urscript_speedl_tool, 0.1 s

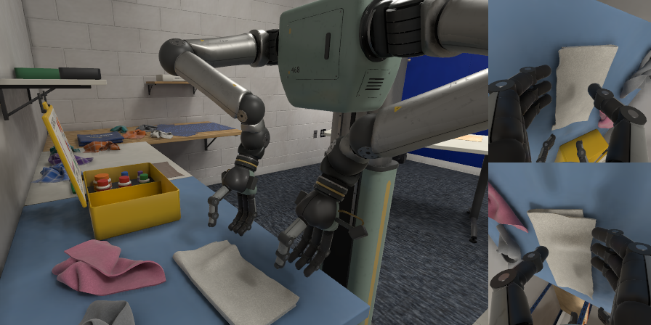R -44 340 624, -32 87 -38, 74 48 47, 59, tips 0 -39 145, 23 37 147, 0 38 147, -23 38 146. L 96 337 469, -44 88 -18, -68 -46 -57, 50, tips 0 35 145, 23 -33 147, 0 -33 146, -23 -33 147. Base. Camera 412, 0 28 96, 100 -1 0

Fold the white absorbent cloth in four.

speedl(in_tool([0.024, -0.022, -0.060, -0.29, 0.16, 0.35]), a=5) # right
rq_move(135) # right
set_thumb([0.000, 0.000, 0.000]) # right
set_index([0.000, 0.000, 0.000]) # right
set_middle([0.000, 0.000, 0.000]) # right
set_ring([0.000, 0.000, 0.000]) # right
speedl(in_tool([-0.011, 0.049, -0.048, 0.28, 0.15, -0.30]), a=5) # left
rq_move(154) # left
set_thumb([0.000, 0.000, 0.000]) # left
set_index([0.000, 0.000, 0.000]) # left
set_middle([0.000, 0.000, 0.000]) # left
set_ring([0.000, 0.000, 0.000]) # left
set_base([0.000, 0.000, 0.00])
